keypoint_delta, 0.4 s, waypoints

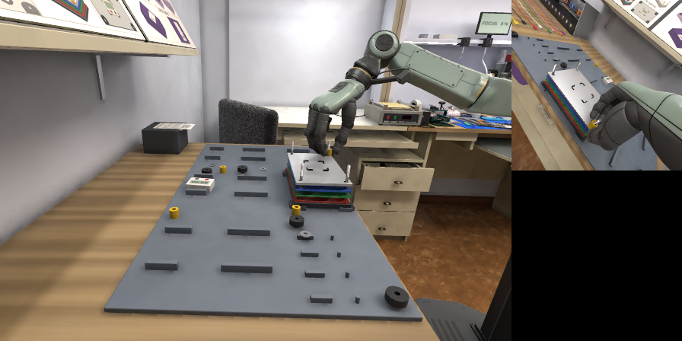R 185 198 693, -3 100 -3, -93 -4 -36, 22, tips 20 36 148, 31 77 150, 9 77 150, -13 48 79. Base. Camera 281, 1 36 93, 100 -3 0

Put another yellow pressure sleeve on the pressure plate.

R494464497505499501496499497t500498500i500502500m500501499r500500500
